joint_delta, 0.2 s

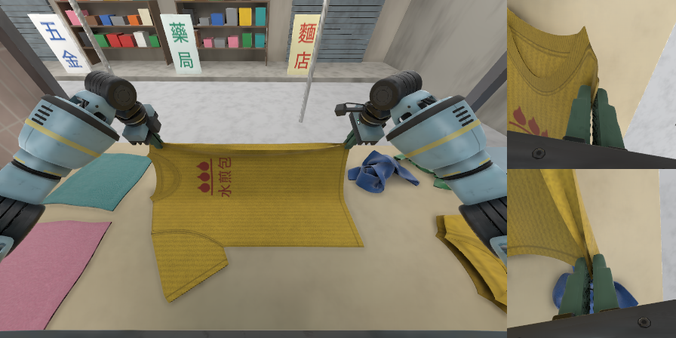R joints 93 36 -45 79 55 -99 -62, 655 -316 976, 32 0 -95, 95 -1 32, 6. L joints 94 37 -46 79 56 -97 -63, 656 317 975, 32 -1 -95, 95 0 32, 5. Torso joints 412. Base. Head 0 45. Camera 192 0 1321, 71 0 -71, 0 -100 0

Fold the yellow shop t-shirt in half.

R502501501502499501500499 L502501501500501500498502 B500500500 E500500
